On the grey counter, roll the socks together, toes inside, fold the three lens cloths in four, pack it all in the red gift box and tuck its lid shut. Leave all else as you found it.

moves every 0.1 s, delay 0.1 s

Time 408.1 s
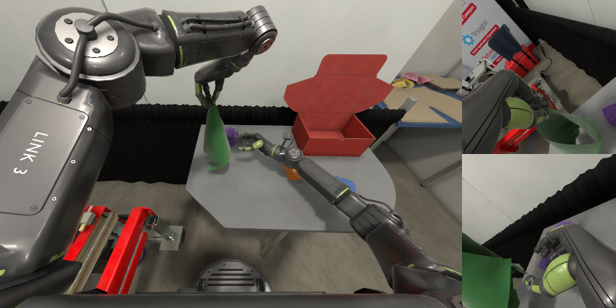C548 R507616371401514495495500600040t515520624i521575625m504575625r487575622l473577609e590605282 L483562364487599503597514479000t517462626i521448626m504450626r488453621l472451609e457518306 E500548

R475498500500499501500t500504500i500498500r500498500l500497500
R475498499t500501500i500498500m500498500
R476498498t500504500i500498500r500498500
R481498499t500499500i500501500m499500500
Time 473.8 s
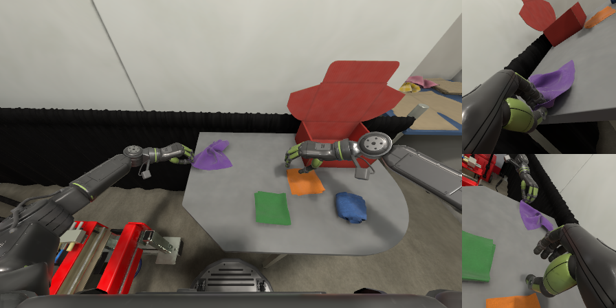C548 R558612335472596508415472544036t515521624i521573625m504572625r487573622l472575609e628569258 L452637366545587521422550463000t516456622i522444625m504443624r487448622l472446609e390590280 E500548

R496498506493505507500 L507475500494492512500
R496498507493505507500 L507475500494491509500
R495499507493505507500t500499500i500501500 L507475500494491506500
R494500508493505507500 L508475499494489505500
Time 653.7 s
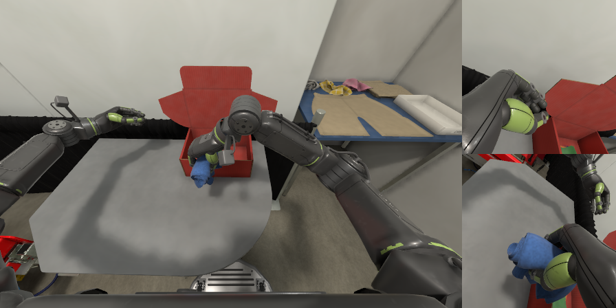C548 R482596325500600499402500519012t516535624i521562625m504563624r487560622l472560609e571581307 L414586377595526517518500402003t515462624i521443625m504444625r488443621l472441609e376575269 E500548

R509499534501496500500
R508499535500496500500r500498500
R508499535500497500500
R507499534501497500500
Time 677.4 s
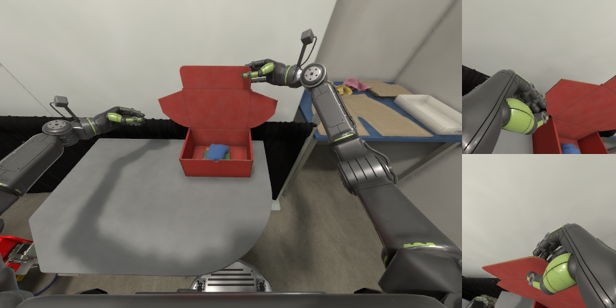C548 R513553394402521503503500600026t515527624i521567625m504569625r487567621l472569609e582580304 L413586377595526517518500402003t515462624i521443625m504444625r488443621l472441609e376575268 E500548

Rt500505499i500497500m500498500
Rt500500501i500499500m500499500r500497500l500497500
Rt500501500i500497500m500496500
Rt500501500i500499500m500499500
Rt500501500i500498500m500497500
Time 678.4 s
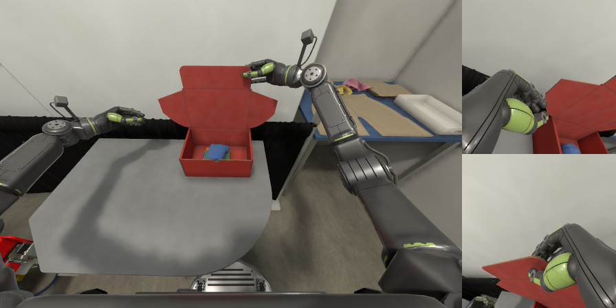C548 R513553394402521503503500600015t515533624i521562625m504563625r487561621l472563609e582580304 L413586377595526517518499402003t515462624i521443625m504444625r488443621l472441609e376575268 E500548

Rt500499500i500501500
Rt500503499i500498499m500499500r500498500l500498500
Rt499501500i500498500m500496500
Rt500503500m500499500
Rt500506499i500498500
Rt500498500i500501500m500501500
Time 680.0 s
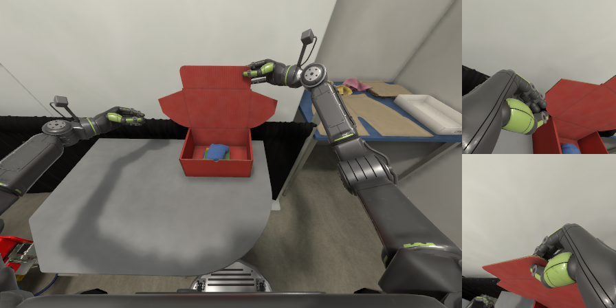C548 R513553394402521503503500600002t516541623i521557624m504558625r487558621l472559609e582580304 L413586377595526517518500402003t515462624i521443625m504444625r488443621l472441609e376575268 E500548

hold
Rr501499500
Rt500504498r501498499l500499500
hold
Rr500499499
hold
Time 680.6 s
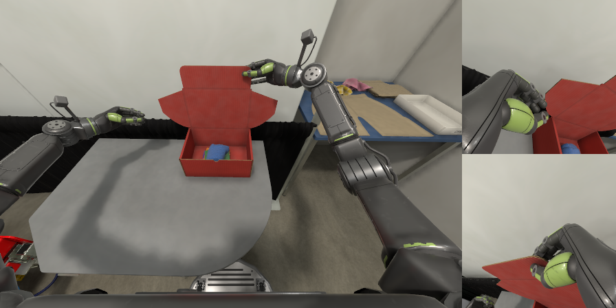C548 R513553394402521503503500600001t515541623i521556624m504557624r488555622l473555609e582580304 L413586377595526517518499402003t515462624i521443625m504444625r488443621l472441609e376575268 E500548

hold
R501499498503500500500t501504499
R501499497506500500500
R501499497509500500500
R501498496512500500500t500504499
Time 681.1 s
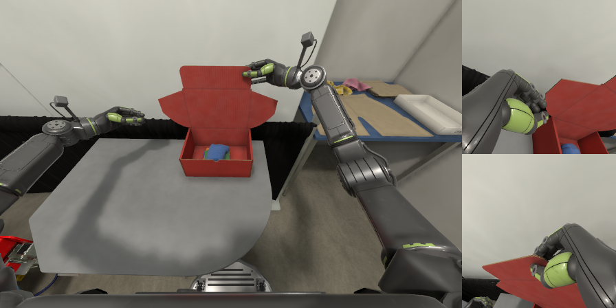C548 R513553394402521504503494600000t516541623i521556625m504557624r488555621l473555609e582581304 L413586377595526517518500402003t515462624i521443625m504444625r488443621l472441609e376575268 E500548

R501498495513500500500
R501499495513500500500
R501499495514500500500
R501499494514500500500
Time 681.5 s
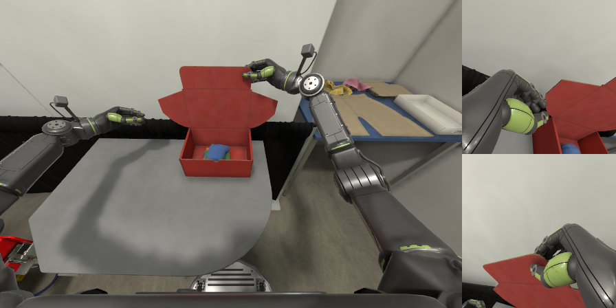C548 R513553392402521508503475597001t516541623i521557625m504556624r488555621l473555609e581586302 L413586377595526517518499402003t515462624i521443625m504444625r488443621l472441609e376575268 E500548

R501500494513500500500
R501500493513500500500
R500500492513499500500t499503499
R501501492513499500500
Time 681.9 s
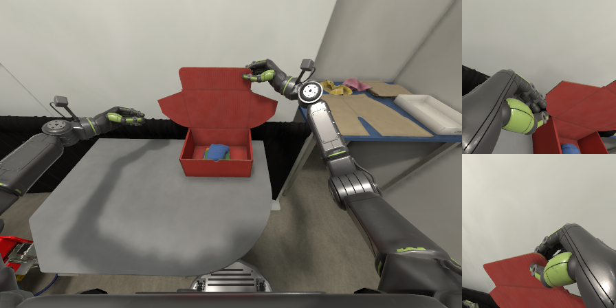C548 R513554390403519512502456590001t517541623i521558625m504556624r488555621l473555609e579591300 L413586377595526517518500402003t515462624i521443625m504444625r488443621l472441609e376575268 E500548

R501501493513500500500
R501502493514500500500
R501503492514500500500
R500504493513500500500
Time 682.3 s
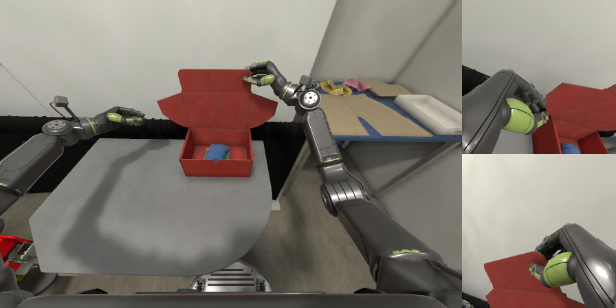C548 R513554388403517515502439579002t518541623i521559625m504556624r488555621l473555609e575597298 L413586377595526517518500402003t515462624i521443625m504444625r488443621l472441609e376575268 E500548

R501504493513500500500
R501505494513500500500
R500506494513500500500t496502499i499493498
R500506494513499499500
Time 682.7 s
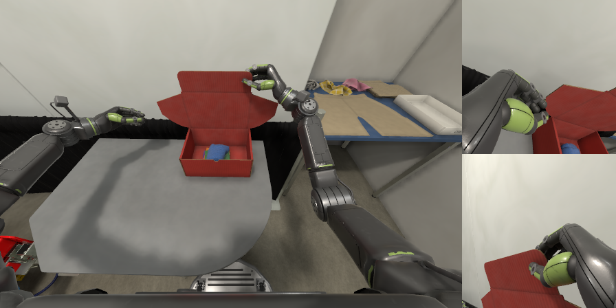C548 R513555386403513519502425566002t519541623i521561626m504556624r488555621l473555609e569602296 L413586377595526517518500402003t515462624i521443625m504444625r488443621l472441609e376575269 E500548

R500506495510499499500
R500505497507500500500t495501500i500491497
hold
hold
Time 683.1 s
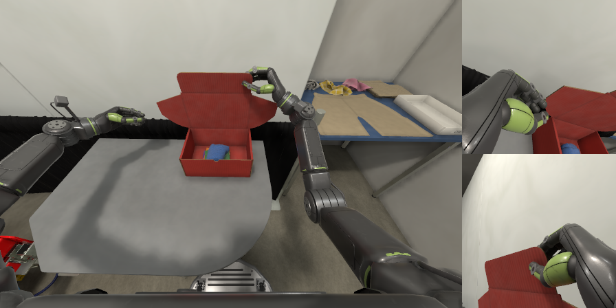C548 R513556384403511520502416555002t519542623i521562626m504556624r488555621l473555609e564604295 L413586377595526517518500402003t515462624i521443625m504444625r488443621l472441609e376575269 E500548

Rt494501499i500492497
hold
Rt495500499i500493498
R500502500503499499500t499500500i500497500
R500502501505499499500t500498500i500502500m500502500r500502500l500502500
R500501502508499499500
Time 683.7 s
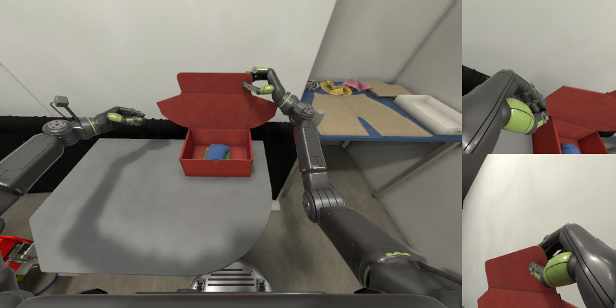C548 R513557384403510520502415552004t518541623i521563627m504556624r488555621l473555609e564603295 L413586377595526517518500402003t515462624i521443625m504444625r488443621l472441609e376575269 E500548

R500500502510500498500m500501500
R500499500511500499500t500498500i500500499m500501500r500502500l500502500
R500499498511500499500t499498501m500501500r500502500l500502500
R500500498511500500500i500499500
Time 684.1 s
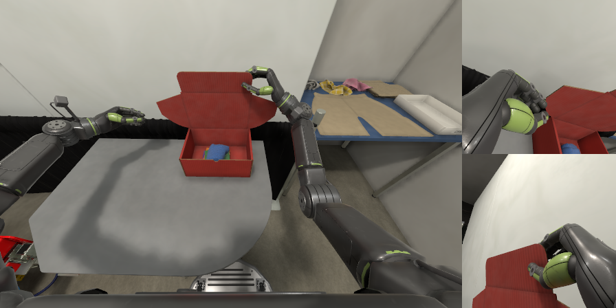C548 R513557385403509521500408540008t520539623i521566626m504558624r488557621l473558609e561601297 L413586377595526517518499402003t515462624i521443625m504444625r488443621l472441609e376575268 E500548

R501500498511500500500t498498501m500501500
R501500497511501499500
R500500497511501499500t497499500
R501500497511501500500
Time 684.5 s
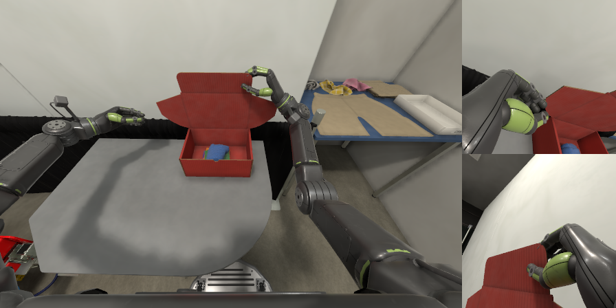C548 R513557385403506524499403522011t521537624i521567626m504559624r488558621l473559609e557599299 L413586377595526517518500402003t515462624i521443625m504444625r488443621l472441609e376575268 E500548

R501501497511501500500t495499500i500497499
R500501497511501500500
R500501497511501500500t494500500i501496499
R500501497511502500500t493500499
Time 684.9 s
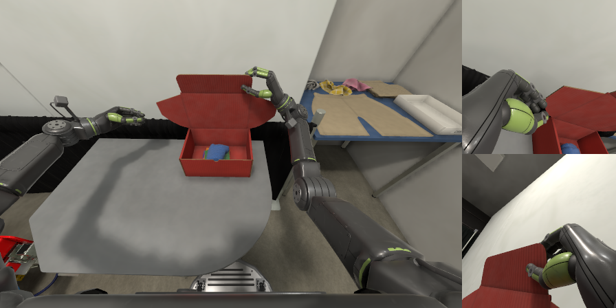C548 R513558384403503525499400509012t522537623i520567626m504559624r488558621l473559609e556598301 L413586377595526517518500402003t515462624i521443625m504444625r488443621l472441609e376575269 E500548

R501502497511502500500t492501499i501495499
R501501498509502500500t490501499
R501501498507502500500t489501500
Rt491499501i501494499m500501501l500501500
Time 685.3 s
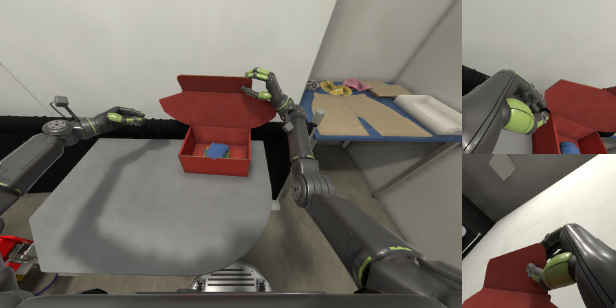C548 R513558383404500528499400496012t521537623i520567626m504559624r488558621l473559609e555596302 L413586377595526517518500402003t515462624i521443625m504444625r488443621l472441609e376575269 E500548

Rt494504499i501492498m500500501r500504501l500506500
Rt495508498i500490498m500499500r500502501l500503500
Rt495505498i500491498r500501500
Rt494502499i501492498r500496500l500496500
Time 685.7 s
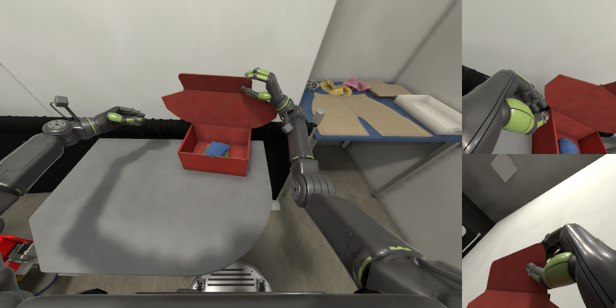C548 R513558383404499528499400494010t522538623i520567626m504559624r488561622l473562609e555596302 L413586377595526517518500402003t515462624i521443625m504444625r488443621l472441609e376575269 E500548

Rt494499500i501494499m500501501r500502500l500502500
Ri501495499r499500500l500501500
Rt493498500m500502500r500503500l500504500
Rt493498501i501496499
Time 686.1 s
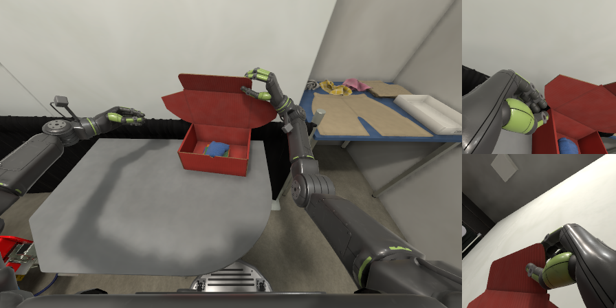C548 R513558383404499528499400494012t522537623i520566626m504560625r487561622l473564609e555596302 L413586377595526517518500402003t515462624i521443625m504444625r488443621l472441609e376575269 E500548

Rm500499500r500497500l500497500
Rt493499500m500501500r500501500l500499500
Rt493502499i501494499m500499500r500499500l500499500
Ri501495499m500499500
Rt493501500i501494499m500499500r500502500l500502500
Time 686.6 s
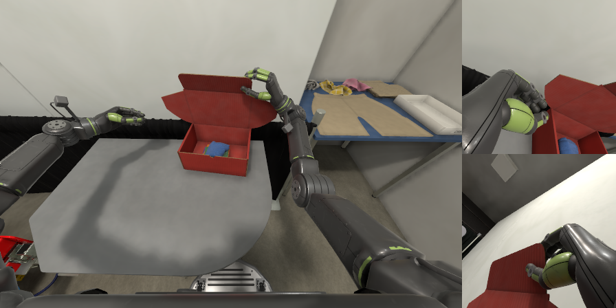C548 R513558383404499528499400494011t522537623i520566626m504560625r487560622l473563610e555596302 L413586377595526517518500402003t515462624i521443625m504444625r488443621l472441609e376575269 E500548

Rt493504499i501493498m500498499r500497500l500498500
R501500499502500500500t493502500i501494499m500501500r500502500l500501500
R500500499504499499500t493501500m500499500r500499500l500499500
R500500498506499499500t493502500m500501501r500502500l500502500
R499501497508499499500t493502499m500499500r500496500l500496500
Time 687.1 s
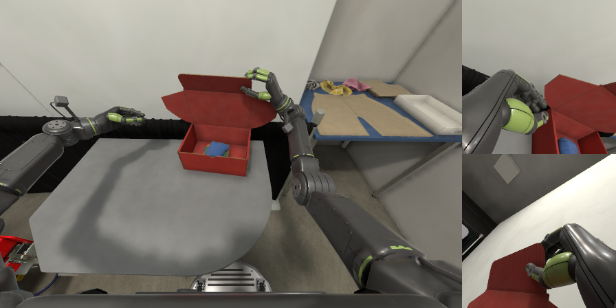C548 R513558383404499527498400491011t523537623i520566626m504559625r487561622l473563610e555594303 L413586377595526517518500402003t515462624i521443625m504444625r488443621l472441609e376575269 E500548

R499502496509499499500t494501500
R499503494510500499500t494499500m500501500r500498500l500498500
R500504493511500499500t493497501r500502500l500502500
R500505492510500500500t493495501i501494499r500503500l500504500
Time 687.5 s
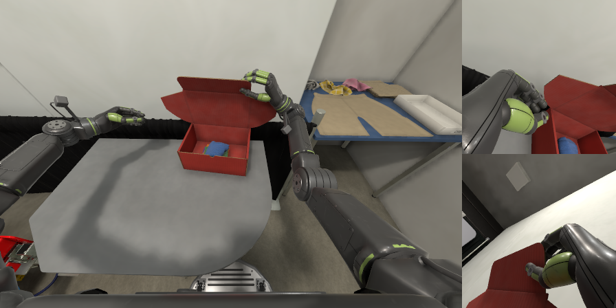C548 R512559382404498526496402479011t523537623i520566626m504559625r487558622l473560610e555591304 L413586377595526517518500402003t515462624i521443625m504444625r488443621l472441609e376575269 E500548

R500507492509501500500t492499500i501496499r500501500l500500499
R500509492508502500500t493504499i500494499m500498500r500501500l500501500
R500509493507502500500t494511496i500490497m500496499
R500509493507504501500t496516494i500486496m500495498l500501500
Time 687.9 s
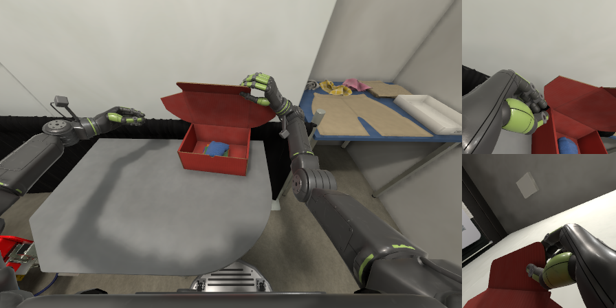C548 R512562379404496528494406467010t521539623i520567626m504558625r487560622l472562609e555593304 L413586377595526517518500402003t515462624i521443625m504444625r488443621l472441609e376575269 E500548

R500509494506504502500t497515494r500499500l500499500
R501507495505504502500r500497500l500497500
R502504496504503501500t496510496i500487497r500496500l500496500
Rt496508496
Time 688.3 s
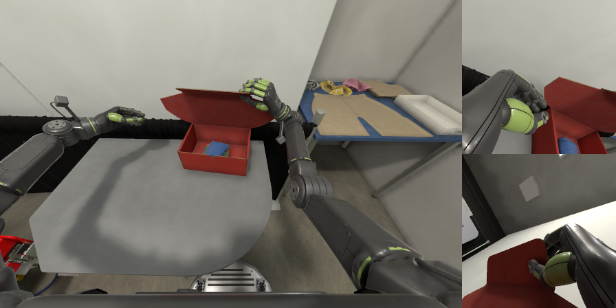C548 R511565377406493533494408462001t521544621i520566625m504555623r487559622l472561609e554596301 L414586377595526517518500402003t515462624i521443625m504444625r488443621l472441609e376575269 E500548

hold
R502501499t495507497i500489497
hold
R502501498t495505498
R502503497501501501500i501490497m500501500
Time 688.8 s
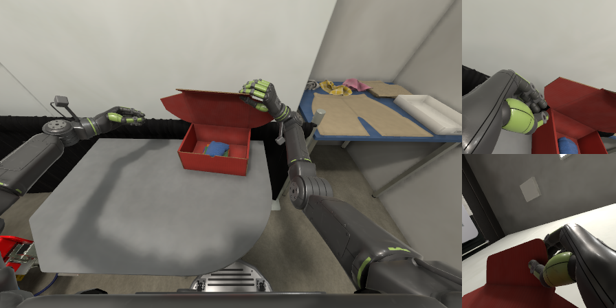C548 R511565377406492533494408461001t521544621i520565625m504555623r487557622l472559609e554597301 L414586377595526517518500402003t515462624i521443625m504444625r488443621l472441609e376575269 E500548

R501505497502502501500t495504499i501491498m500501501
R501507497504503501500t496503499
R502508498504503502500
R502509498504504502500t496501499i500492497e501505496
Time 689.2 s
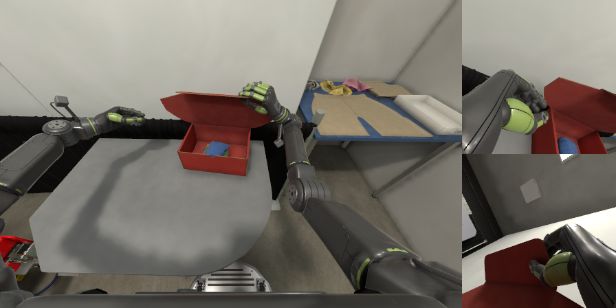C548 R511567376407489536494410457002t519544622i521565626m504556624r487557622l472558609e553599300 L414586377595526517518500402003t515462624i521443625m504444625r488443621l472441609e376575269 E500548

R502510499504505502500t497498500i500492498m500501500e502506495
R502511500503505502500t498496501i500493498e501505496
R502511501503505502500t500498501i500490498e501504497
R501510501503505502500t500506498i500488497m500499500e501503497
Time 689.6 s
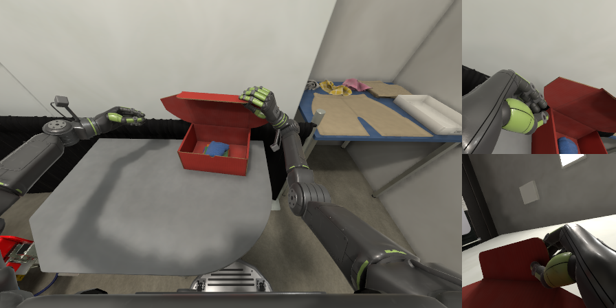C548 R511570376410485541494412453005t517542622i521567626m504557624r487557622l472558609e553601298 L414586377595526517518500402003t515462624i521443625m504444625r488443621l472441609e376575269 E500548

R501510502502505502500t500509497m500498499e501502498
R501509502502504501500i500488497m500497499r500499500l500499500
Rt498487504i500493500m500502501r500503500l500503500
Rt498483505i500493500
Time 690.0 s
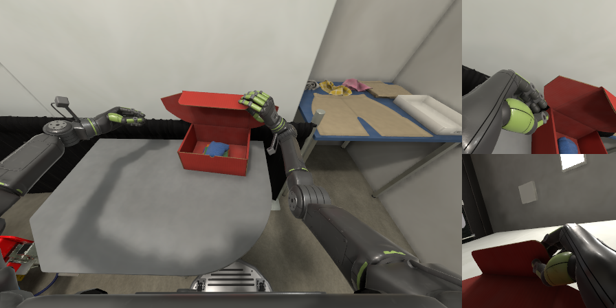C548 R511573377413481545493414450000t517548620i522564626m504559625r487556622l472558609e554602297 L413586377595526517518500402003t515462624i521443625m504444625r488443621l472441609e376575269 E500548

R501502500t498483504i499492499
Rt499494501i499491498
Rt500501500i499490497
R501499499500500500500i500490497
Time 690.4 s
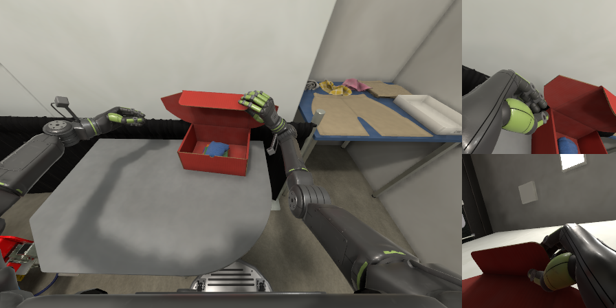C548 R511573377413481545493414450015t514532624i521563627m504560626r487559622l472561609e554602297 L413586377595526517518500402003t515462624i521443625m504444625r488443621l472441609e376575269 E500548

Ri500490497
Ri500490497
hold
Ri499490497
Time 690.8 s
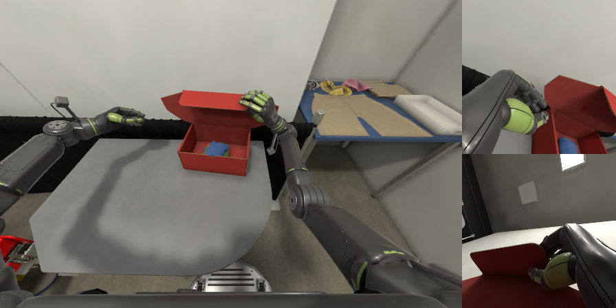C548 R512573377413481545493414450011t515534625i521561626m504560626r487560622l472561609e554602297 L413586377595526517518500402003t515462624i521443625m504444625r488443621l472441609e376575269 E500548

Ri499490497
R501500500499500500500t500499500i499492497m500501500r500502500l500502500
R502498502497499500500i500493497
R502496503494499500500t500496500i500497497m500503500r500504500l500504500
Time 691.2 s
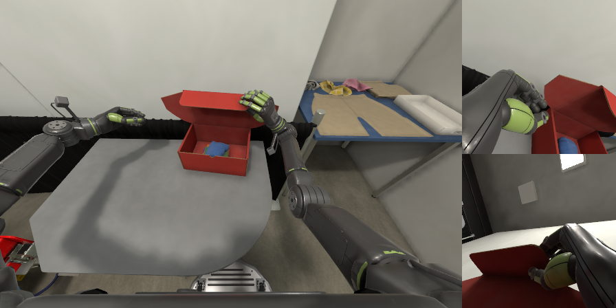C548 R512573377413481545494413451011t515534625i520559626m504560626r487560622l472562609e554602297 L413586377595526517518500402003t515462624i521443625m504444625r488443621l472441609e376575269 E500548

R503494504491499500500i500498497
R504492504490498500500t500495500i500501498m500505500r500505500l500505500
R505491503489499500500i500501498
R506491501488500501500t500495500i500503499m500505500r500505500l500505500
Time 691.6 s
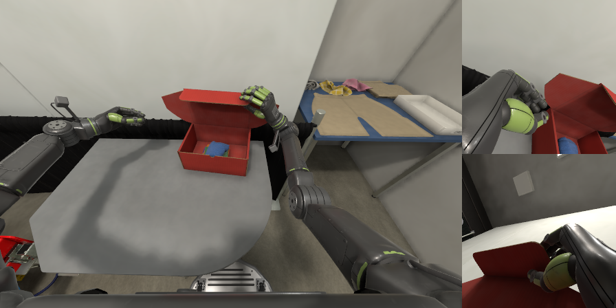C548 R512570379412487545494408462019t515529625i521563624m504564626r487565622l472567609e554603297 L414586377595526517518500402003t515462624i521443625m504444625r488443621l472441609e376575269 E500548

R507492500488500501500i500503499
R508492501489500502500t500494500i501505500m500505500r500505500l500505500
R509493500490500502500i501504500
R509493499491500502500t500496500i501505501m500504500r500504500l500504500
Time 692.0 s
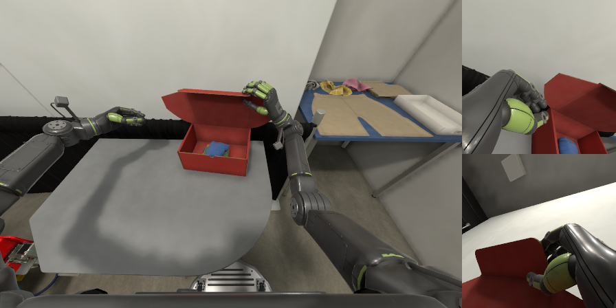C548 R515567380412493547496402480032t515523624i521570624m504570626r487571622l473573609e555607293 L414586377595526517518500402003t515462624i521443625m504444625r488443621l472441609e376575268 E500548

R509494498493500502500
R509495498494501501500t501497500i500504501m500503500r500503500l500503500
R510495497495501501500i499503500
R511495496495501501500t500497500i499504500m500503500r500503500l500503500
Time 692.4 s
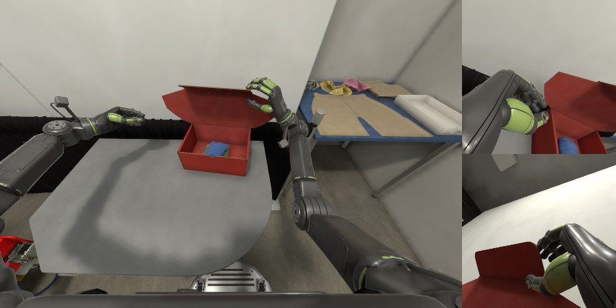C548 R518565380412497548498401489039t515520624i522575625m504574626r487574622l472576609e557609291 L413586377595526517518500402003t515462624i521443625m504444625r488443621l472441609e376575268 E500548

R512495495495501501500t500498500
R513496495496501501500t500497500i500503500m500502499r500503500l500503500
R513497494497501501500i500500501
R512497494498502501500t500498500m500502500e510504494
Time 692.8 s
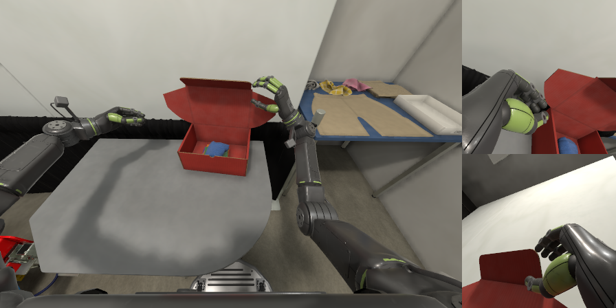C548 R522564378413499549499400495044t515518624i521578625m504576625r487577622l472579609e560611288 L413586377595526517518500402003t515462624i521443625m504444625r488443621l472441609e376575268 E500548

R510498495e508503496
R508499496i500499500
hold
hold
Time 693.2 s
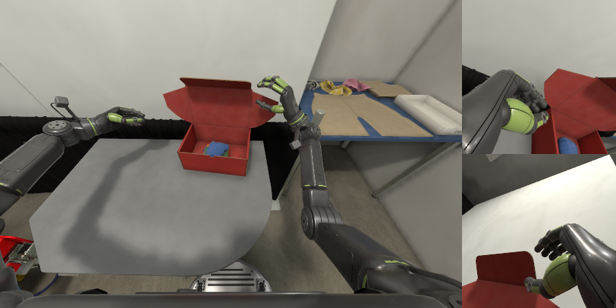C548 R526564377414499551500400497046t515517624i521577626m504577626r487578622l472579609e563613286 L413586377595526517518499402003t515462624i521443625m504444625r488443621l472441609e376575269 E500548

hold
R503498499496500500500e510500498 L501498500500500501500t500501500m500499500
R505498499491499499500e520500496 L502497500500500502500t500502500i500499500m500498500r500499500l501499500
R507498498487499499500e523500494 L503497501500500504500
R508498498485499500500t500499500i500501500l500501500e523499493 L502497502499500505500t500503500i500497500m500497500r500498500l500498500
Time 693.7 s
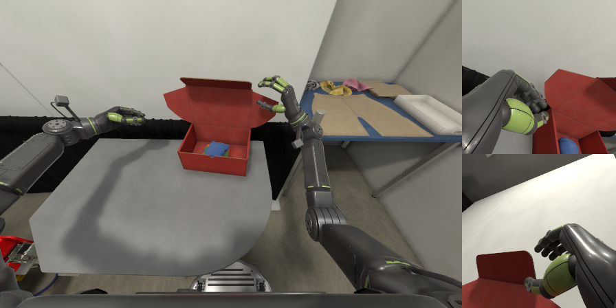C548 R526564377413503550499400503046t515517624i521577626m504577626r487578622l472579609e567613285 L414586377595528517518500402004t515463624i521443625m504443625r488443621l472440609e376575269 E500548

R508498499483499500500 L502497503499500505500
R508499499483499499500 L502497502500499504500t500502500i500497500m500498500r500497500l500498500
R508499499484499499500 L502497503500499504500l500498500
R508499499484500499500r500501500 L502497503499500505500t500502500i500498500m500498500r500497500l500498500
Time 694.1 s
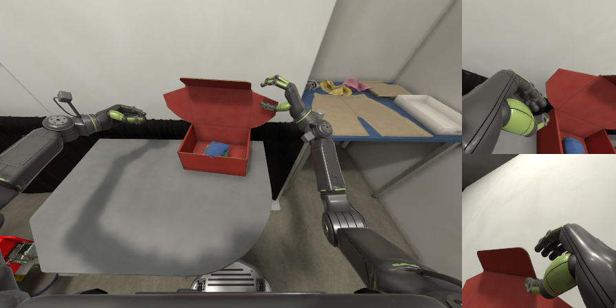C548 R529564376413515546498404527047t515516624i521578626m504577626r487578622l472580609e578612282 L414586379592534518519500402010t515466624i521440625m504441625r488441621l472438609e376573270 E500548

R508498499484500500500 L503497503499500504500l500498500
R508498499485500500500 L503496503499499504500t500503500i500498500m500497500l500498500
R507499499485500499500 L503497503499499504500
R507500499485499499500m500501500 L502496503500499504500t500502500i500498500r500498500l500498500
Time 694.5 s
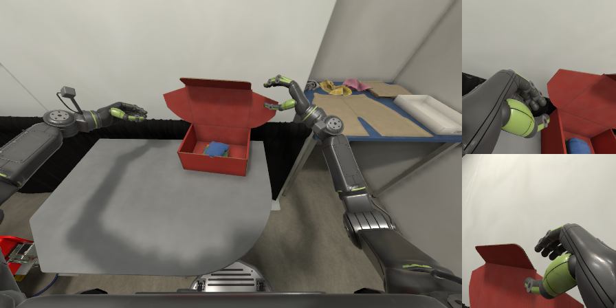C548 R532565376413526541497413549047t515516624i521578626m504577626r487578622l472580609e590607281 L414586381590540518519500402014t515468624i521438625m504439625r488438621l472436609e376571272 E500548

R508500500486499500500 L503497503500499504500
R508500500486500500500e525477500 L503497503499499504500t500502500i500498500m500498500r500497500l500497500
R507500499486501500500 L503497503499499503500l500498500
R508500499487501499500t500499500i500501500r500501500l500501500 L502497503499499503500t500503500i500497500m500497500r500498500l500497500
